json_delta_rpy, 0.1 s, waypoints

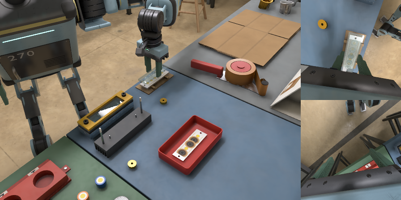R 394 -177 157, 0 0 -100, 0 100 0, 110. L 341 384 58, 0 0 -100, -91 -41 0, 39. Base. Camera 1181 37 715, -70 27 -66, 40 91 -5

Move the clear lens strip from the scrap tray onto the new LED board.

{"right": {"position": {"x": 0.6, "y": -0.1, "z": -0.3}}, "left": {"position": {"x": -2.6, "y": 0.1, "z": -6.1}, "rotation": {"roll": 0.0, "pitch": 0.3, "yaw": 0.0}, "grip": 0.31}}
